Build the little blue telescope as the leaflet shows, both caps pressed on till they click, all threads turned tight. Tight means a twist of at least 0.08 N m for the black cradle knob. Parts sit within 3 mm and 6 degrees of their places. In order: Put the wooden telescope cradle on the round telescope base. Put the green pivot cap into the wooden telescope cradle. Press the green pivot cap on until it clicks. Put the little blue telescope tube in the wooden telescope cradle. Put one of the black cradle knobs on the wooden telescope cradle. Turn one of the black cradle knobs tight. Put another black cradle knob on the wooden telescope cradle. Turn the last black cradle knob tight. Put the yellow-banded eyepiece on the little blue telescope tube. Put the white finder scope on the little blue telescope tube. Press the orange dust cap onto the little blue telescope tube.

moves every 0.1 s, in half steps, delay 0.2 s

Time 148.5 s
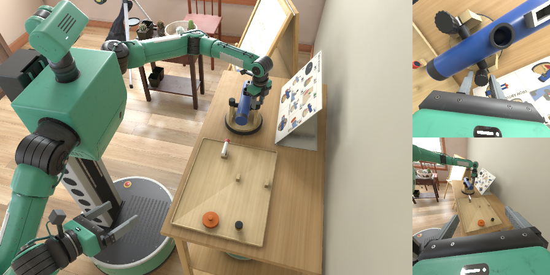C549 R439677341561530573578464449110e344730306 L547744508500600500571500571038e474694566

L496498502500392500500
L498498500500392500500e500504498
L498498500500390500500
L498498502498392500500
L498498500498392500500
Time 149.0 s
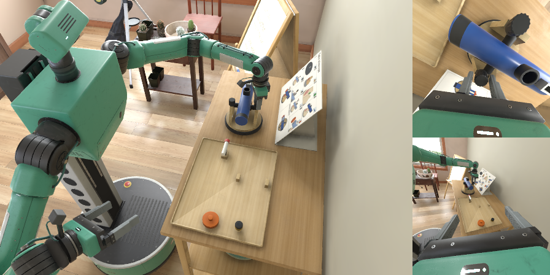C549 R439677341561530573578464449110e344730306 L547744508500600500476500597038e474696566

L498498502500390502500
L498498500500392502500e502508494
L498500500500390500500
L498498500500392500500
L498498500500392500500
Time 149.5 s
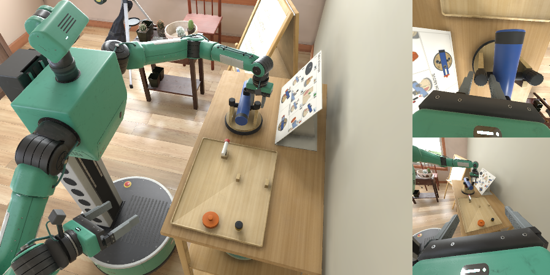C549 R439677341561530573578464449110e344730306 L547744509499600500404499529038e474699565

L498498502500400500500e502510494
L498500502500436500500
L498498502500476500500
L498498500
L498498500500500500496
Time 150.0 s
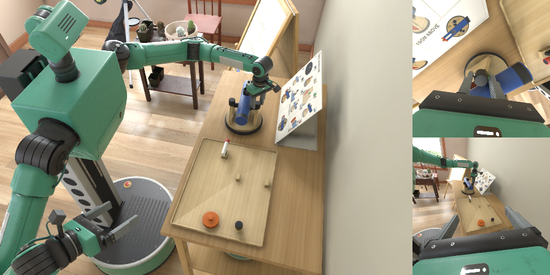C549 R439677341561530573578464449110e344730306 L547744509500600500417500444038e473702564

hold
L498498500500502500496
hold
L498498500500500500496
hold
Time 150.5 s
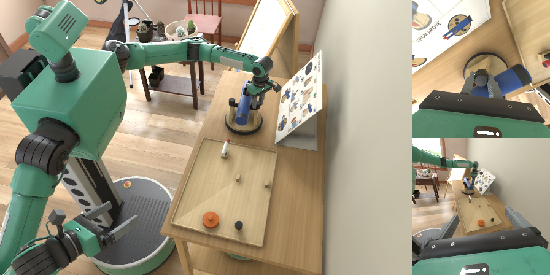C549 R439677341561530573578464449110e344730306 L547744509500600500418500443030e473702564

L498498500500500500496
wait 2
L498498500500546498505
L498498500500592498500e502486504
L498498500500608498500
L498498500500608500500
